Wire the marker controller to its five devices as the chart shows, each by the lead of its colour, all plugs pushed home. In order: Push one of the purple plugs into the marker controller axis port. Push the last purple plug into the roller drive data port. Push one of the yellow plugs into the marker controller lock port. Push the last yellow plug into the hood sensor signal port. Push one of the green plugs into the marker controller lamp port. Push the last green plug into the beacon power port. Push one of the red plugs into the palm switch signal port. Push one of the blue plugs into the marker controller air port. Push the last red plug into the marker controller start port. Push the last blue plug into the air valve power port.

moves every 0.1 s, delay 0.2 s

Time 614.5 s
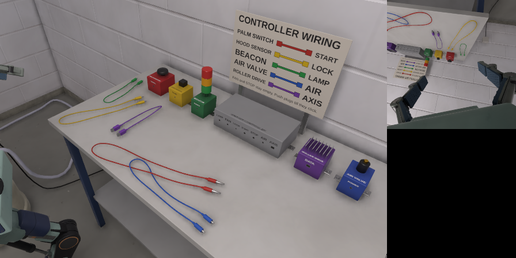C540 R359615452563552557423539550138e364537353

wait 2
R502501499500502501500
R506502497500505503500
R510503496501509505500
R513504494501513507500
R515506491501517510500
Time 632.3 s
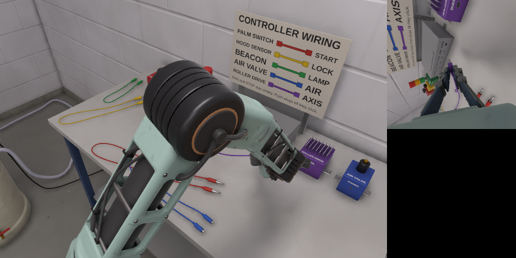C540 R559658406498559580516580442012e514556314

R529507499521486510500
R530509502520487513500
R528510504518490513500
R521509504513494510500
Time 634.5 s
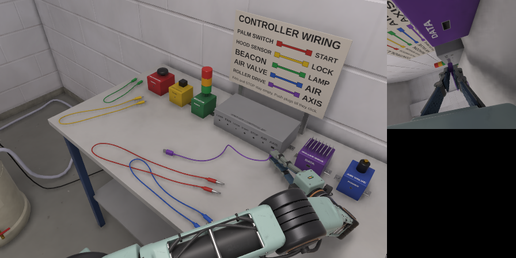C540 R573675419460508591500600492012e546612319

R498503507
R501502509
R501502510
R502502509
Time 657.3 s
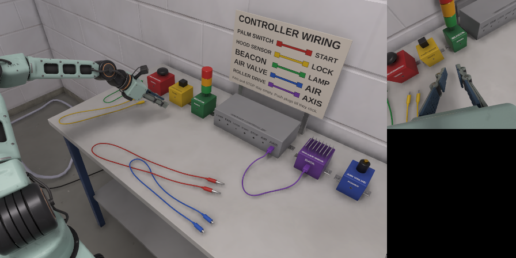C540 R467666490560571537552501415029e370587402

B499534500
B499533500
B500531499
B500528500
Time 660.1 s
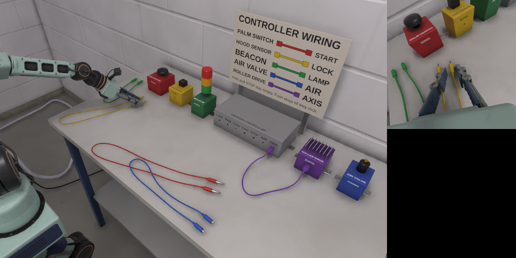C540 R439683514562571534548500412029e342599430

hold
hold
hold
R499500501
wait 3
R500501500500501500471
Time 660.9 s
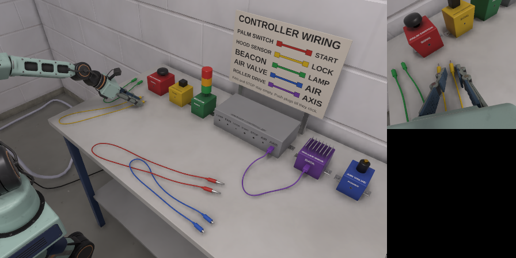C540 R439683514562571534548500412029e342600430

hold
hold
hold
hold
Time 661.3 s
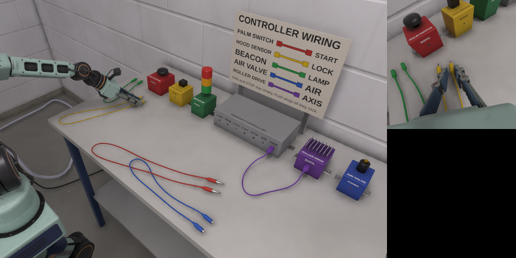C540 R439683514562571533547500412012e342600430

hold
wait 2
R501494499
R503486497500499500500
R512476491500498500500
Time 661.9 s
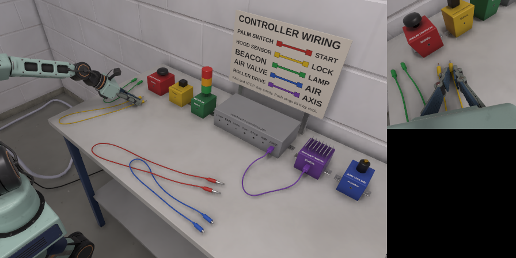C540 R439683514562571533547500412012e342600429

R522468482500497500500
R532469472499495500500
R540473465499494500500
R546479459500493501500
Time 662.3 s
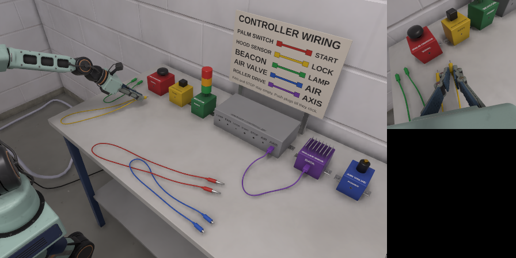C540 R445672508561571536551500414012e349583426

R546484458500493501500
R544488460499494501500
R541492463499494501500
R541495465499494500500
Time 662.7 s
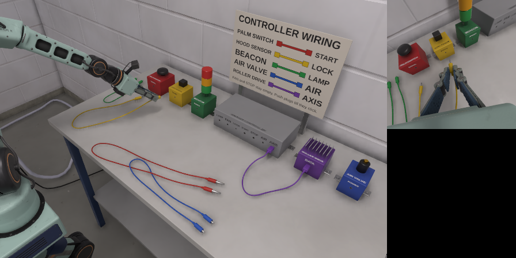C540 R465663491557571542559500419012e377558415

R539495467500495500500
R536496470500495501500e551487467
R534497473501495501500e545492469
R533500474500496501500e543496469
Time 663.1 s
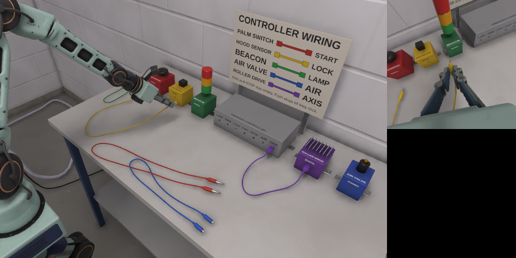C540 R483661477553571546566500425012e403549400

R534500474500496501500e542499467
R536500475500496500500e542502466
R538501475500496500500e543505464
R539502476501497501500
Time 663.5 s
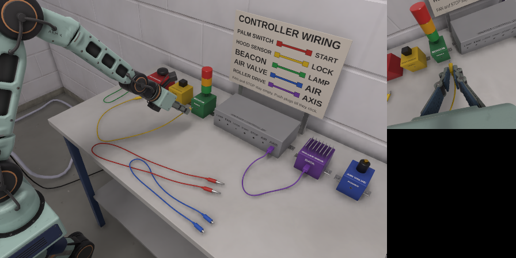C540 R498660466550571550571500429012e421548387

R544503478501497501500
R549503480501496500500
R541502485
R527501490
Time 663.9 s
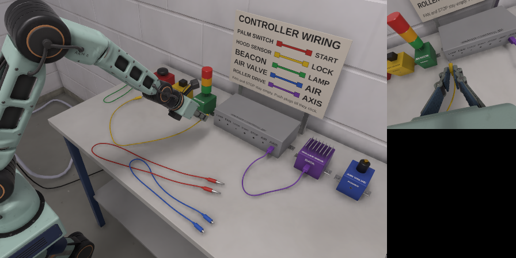C540 R516661456547571552574500433012e441554371

R514501497500500499500
R508501500
R504501500
hold
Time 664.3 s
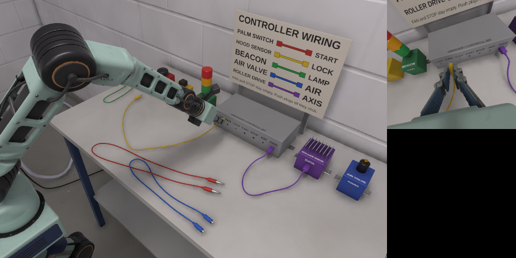C540 R527661453546571553576500434012e447559365

hold
R500500500500499500500
hold
R500500500
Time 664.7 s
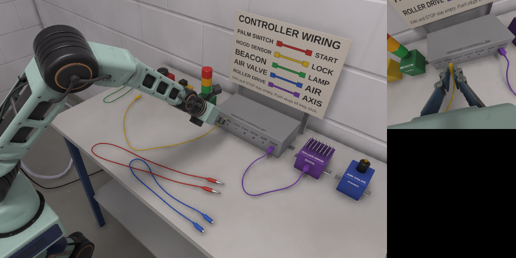C540 R528662453546571553576500434012e448559365

hold
hold
hold
R508512497
R515522494
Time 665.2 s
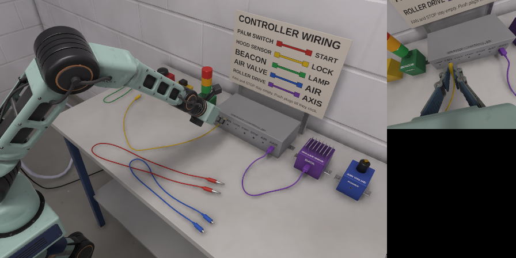C540 R528662453546571554576500435012e448559365

R517525494
R514520495
R509514497
R506509498
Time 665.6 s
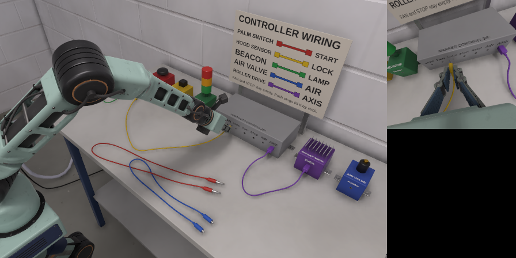C540 R534671451546571554576500435012e455567364

R505505502
R505504505
R506503506
R506502505
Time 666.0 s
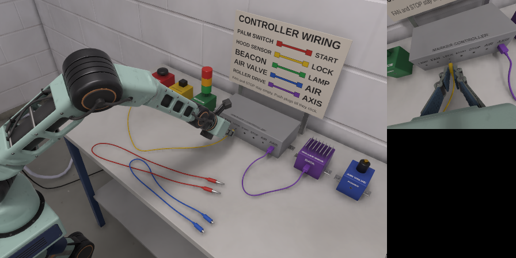C540 R537674452546571554576500435012e458570365

R505501505
R505500505
R504499504
hold
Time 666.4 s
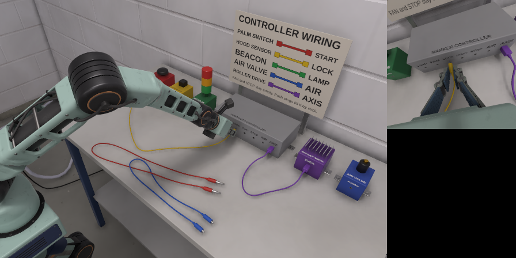C540 R539675453545571553576500435012e459572366

hold
R505499506
R508499509
R510498512
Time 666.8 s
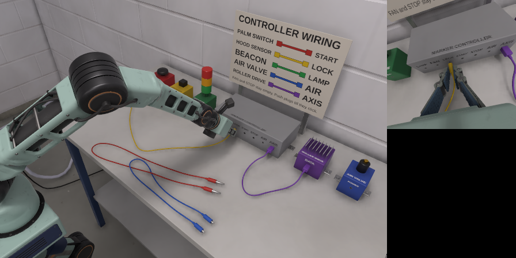C540 R539675453545572553576500435012e459572366

R511497514
R510498512
R507499507
R502499502
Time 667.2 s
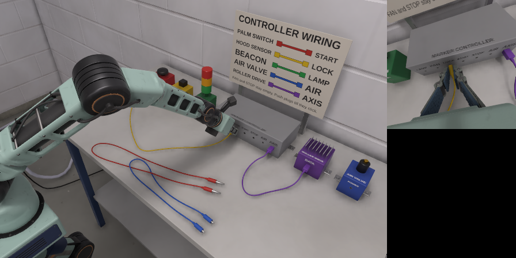C540 R541675456545572553576500435012e460574368

R498499498
R497499497
hold
hold
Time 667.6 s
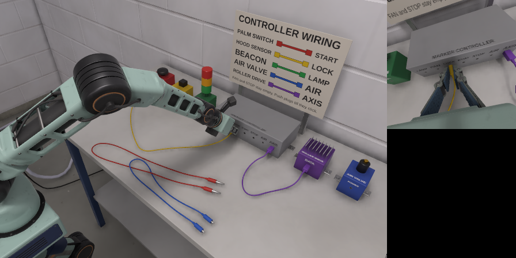C540 R541675456546571554576500435012e460573368

R498499497500500500517
hold
hold
R500501500
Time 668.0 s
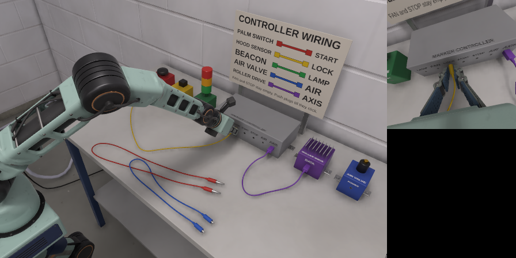C540 R540674455546570554576500435026e459572367

hold
hold
R498496497
R494490495
R484482495500499500500
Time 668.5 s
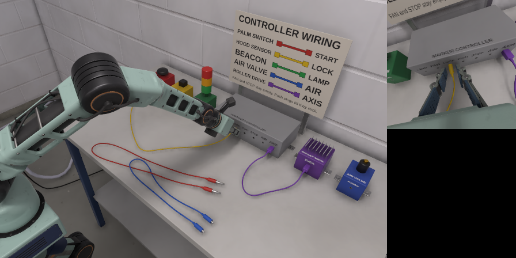C540 R540674455546571554576500435029e459572367

R474476498500498500500
R462476507500496501500
R452478518500494501500
R446483528500494500500
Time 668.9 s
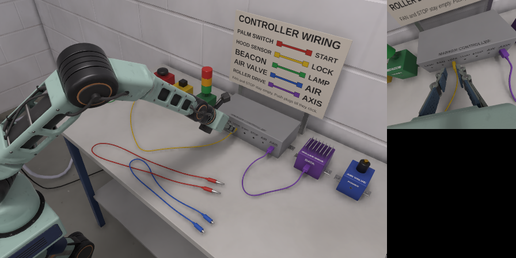C540 R532666453545570555577500436029e451562364

R445488533500493500500
R445494537499493501500
R448497537499493501500
R448499539500493500500
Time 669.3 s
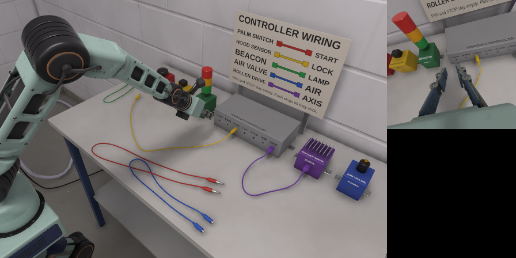C540 R508659465540570559583500444029e439553372

R449500539500493500500
R449502541500493501500
R450503542500493500500
R452504541500494500500
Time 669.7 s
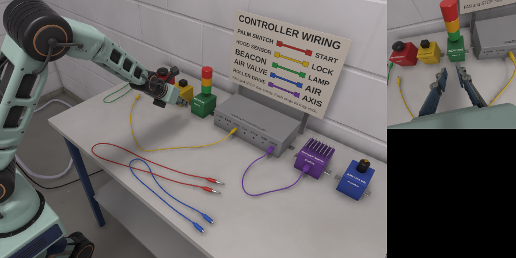C540 R485659482533571562588500453029e429550384

R451505541500495500500
R452507541499495500500
R451508542499495500500
R452509541500495500500
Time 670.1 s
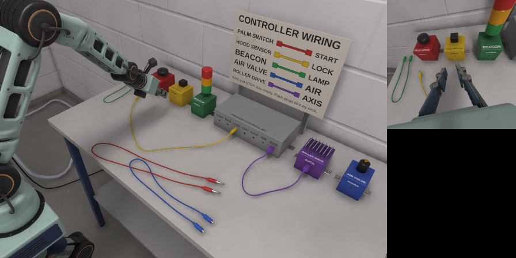C540 R463661500527571565592500461029e417552399

R456508537501496500500
R468507526
R480504516500499499500
R488502509
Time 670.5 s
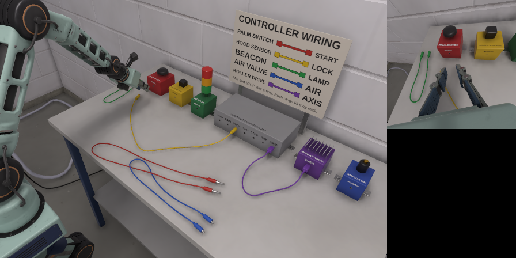C540 R443665517523571566594501467029e405556411

R494502505
R498501502
hold
hold
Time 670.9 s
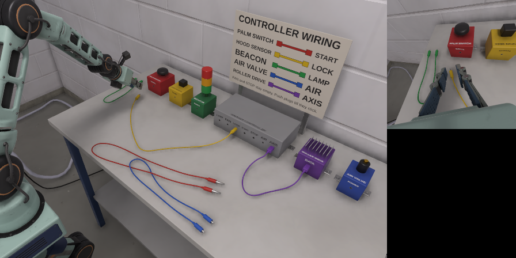C540 R438666520523571566595500468029e401557413

hold
hold
R499507501500499500500
R498515503500498500500
R498522505500498500500
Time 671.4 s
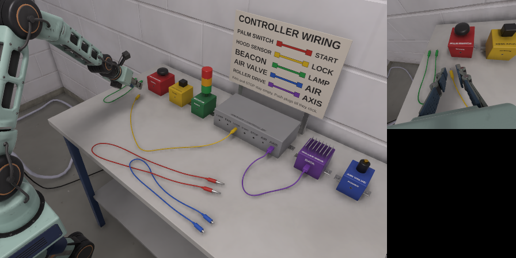C540 R438666520523571567595500468029e402558413

R498526506500498500500
R498525504500498500500
R499520502
R500514500
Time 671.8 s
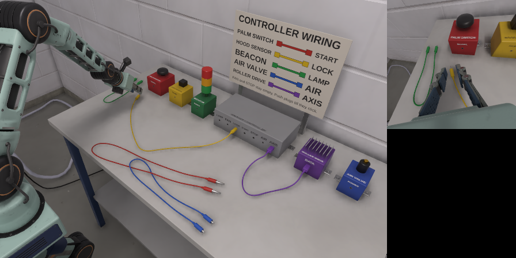C540 R437676523521571567596500471029e404564419

R500510500
R500506500
R500503500
Re498501501
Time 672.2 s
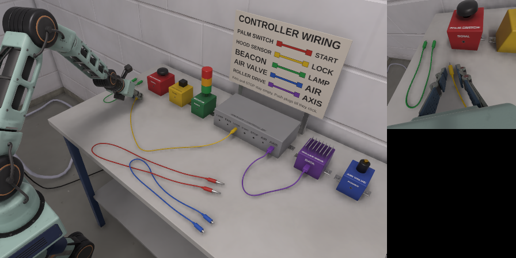C540 R437682523520571567596500471029e405566422

hold
hold
hold
R499501499500500500490
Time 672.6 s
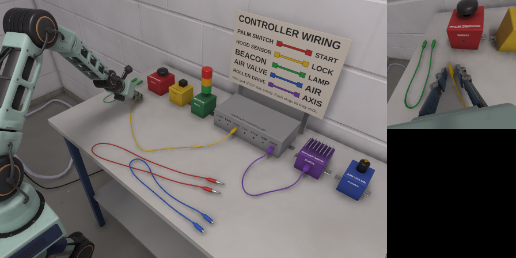C540 R437682523520571567596500471029e405567422

R500501499500500500490
R500501500500500500473
hold
hold
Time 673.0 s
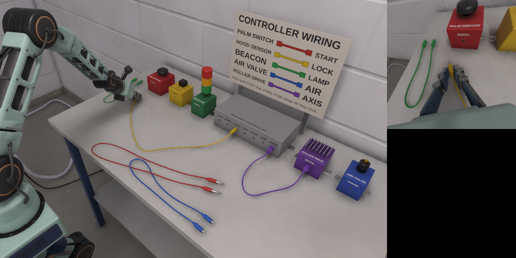C540 R437683523520571568596500471013e404567422

hold
hold
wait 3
R500494500
R501487499500501500500
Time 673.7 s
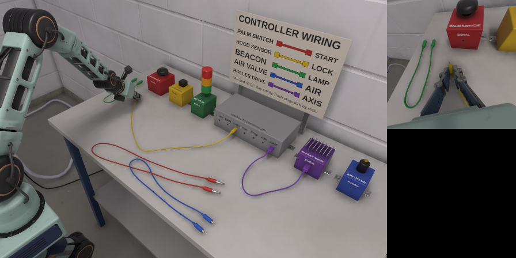C540 R437683523520571568596500471012e404567422

R506477494500503500500
R512468489500506500500
R520466480500509500500
R527468471499512500500
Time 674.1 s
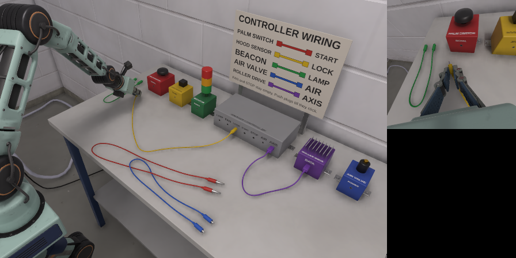C540 R440673520523571567594500467012e402561417

R533476465500513500500
R537484462500513500500
R541493463500513500500
R544499466499512500500
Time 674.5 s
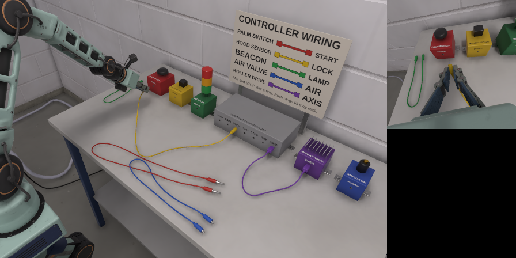C540 R453662506535571562587500450012e398553408

R546504475499510500500
R545506483500509500500
R535506491500506499500
R521504497500503499500
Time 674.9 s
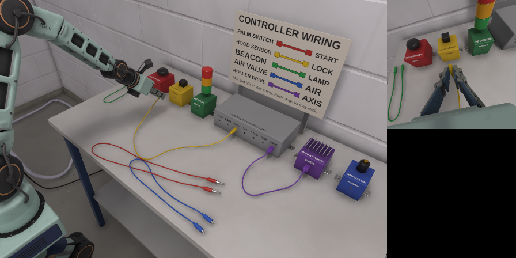C540 R473663495544571555578501437012e404553407

R512502500
R507501501500501500500
R503501501
hold
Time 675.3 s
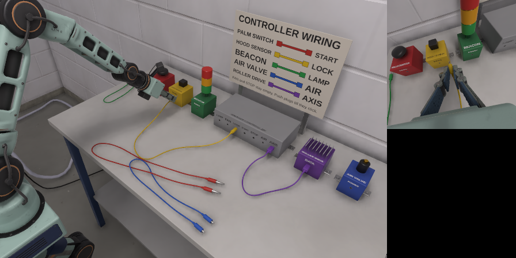C540 R480664494546571553576500435012e407555408

hold
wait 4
R494508509
R488516518499500501500
R487517520498500501500
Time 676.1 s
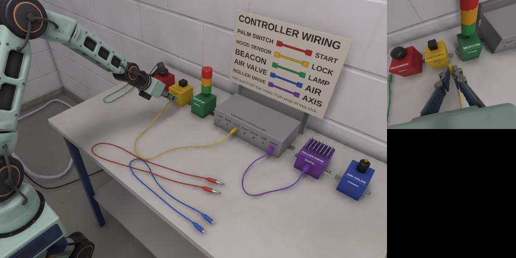C540 R480665495546571553576500435012e407556410

R488514517498500501500
R491510511499500501500
R495507508
R501504506
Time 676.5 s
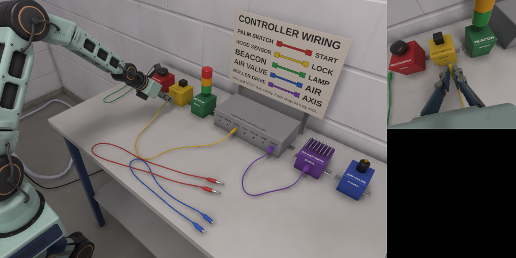C540 R475672502545573551576500435012e403561417

R505504506
R506504505
R506503505
R504501505
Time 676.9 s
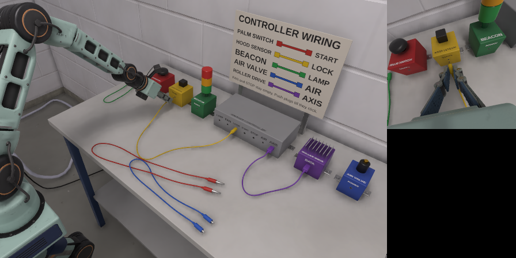C540 R475674505544573551576500435012e404564419

R504500504
R504499504
hold
hold
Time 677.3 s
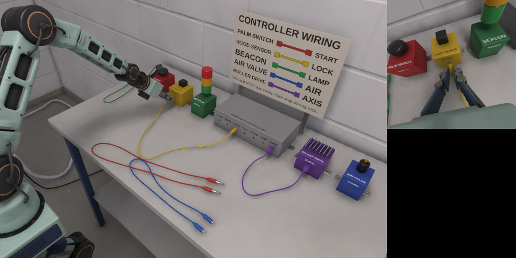C540 R476674507544573552576500435012e405565420

R505500504
R507499507
R509499509
R510499510
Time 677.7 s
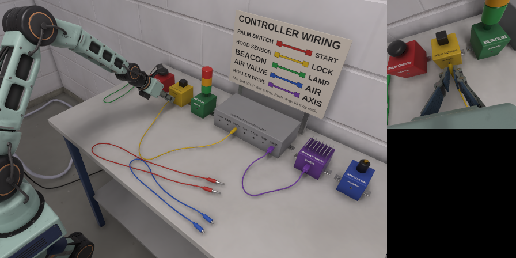C540 R477674508544574551576500435012e406565420

R509499509
R507499505
R503499501
R500498497
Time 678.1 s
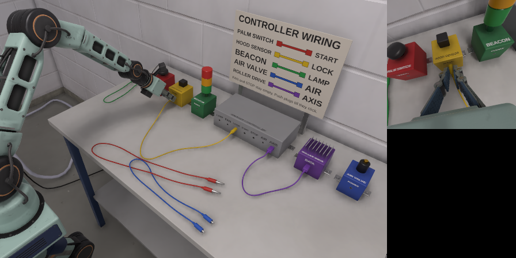C540 R478674510543575551576500435012e407567421

R500498496
hold
hold
R500500497500501500517
